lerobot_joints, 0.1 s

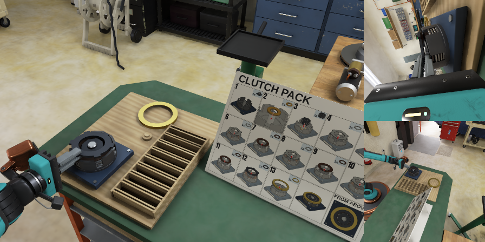R joints -46 -14 131 -106 46 30, 566 300 991, 99 3 -14, -14 -1 -99, 6. Base. Camera 239 -284 1629, 62 44 -65, 57 -82 -1
{"j1.pos": -45.9, "j2.pos": -14.4, "j3.pos": 130.9, "j4.pos": -105.8, "j5.pos": 45.9, "j6.pos": 29.5, "grip.pos": 5, "forward.pos": 0.0, "left.pos": 0.0, "turn_left.pos": 0.0}

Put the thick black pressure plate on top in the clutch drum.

{"j1.pos": -45.9, "j2.pos": -14.2, "j3.pos": 131.1, "j4.pos": -106.6, "j5.pos": 46.3, "j6.pos": 30.3, "grip.pos": 0, "forward.pos": 0.0, "left.pos": 0.0, "turn_left.pos": 0.0}
